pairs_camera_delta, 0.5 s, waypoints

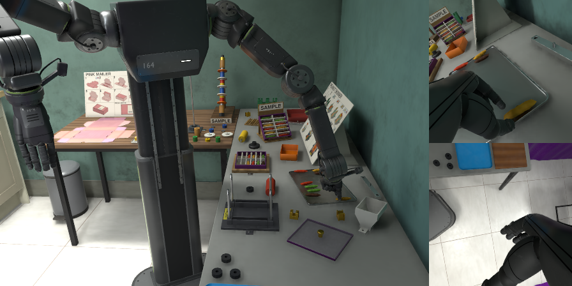R -361 4 768, -32 45 83, 41 86 -30, 81, tips 13 -10 103, 18 89 104, 3 90 105, -11 90 102, -24 88 86. L 444 187 1305, 31 88 36, 1 38 -93, 10, tips 13 -24 105, 13 -55 105, 5 -37 62, -8 -34 55, -18 -33 50. Base. Camera 716, -6 -93 -37

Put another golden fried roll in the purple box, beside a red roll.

R: position x=+0 y=+0 z=+0 | L: position x=+2 y=+9 z=+3 rotation rx=-0.1 ry=+0.1 rz=-0.1 grip=-4 thumb thumb_x=+0 thumb_y=-4 thumb_z=+0 index index_x=+0 index_y=+3 index_z=+0 middle middle_x=+0 middle_y=+0 middle_z=-1 ring ring_x=+0 ring_y=+0 ring_z=+0 little little_x=+0 little_y=+0 little_z=+0 | base forward=+0 left=+0 turn_left=+0.0
